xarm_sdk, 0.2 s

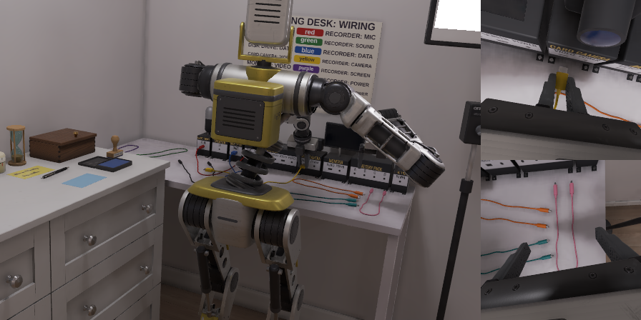R 384 -321 882, 46 8 -88, 17 -99 0, 110. L 558 -18 797, 41 -1 -91, -2 -100 0, 18. Base. Camera -1416 -510 1346, 90 35 -26, 38 -92 8
right.set_servo_cartesian([384.4, -321.3, 882.3, -179.9, -28.1, 9.8])
right.set_gripper_position(850)
left.set_servo_cartesian([557.6, -17.8, 796.8, 180.0, -24.3, -1.0])
left.set_gripper_position(137)
base.move(0.0, 0.0, 0.0)

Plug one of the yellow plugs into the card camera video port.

right.set_servo_cartesian([384.1, -321.4, 882.5, -179.9, -28.1, 9.8])
left.set_servo_cartesian([560.2, -17.8, 794.0, 180.1, -24.5, -1.1])
left.set_gripper_position(0)
base.move(-0.2, 0.0, 0.0)
